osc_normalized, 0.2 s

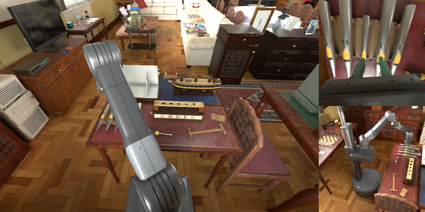R 608 256 104, 0 0 -100, 13 -99 0, 36. Base. Head 0 43. Camera -84 2 796, 73 0 -68, 0 -100 0

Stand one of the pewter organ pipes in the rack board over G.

[0.061, 0.111, -0.005, -0.001, 0.007, -0.208, 0.34, 0.000, 0.000, 0.000, 0.000, 0.000]
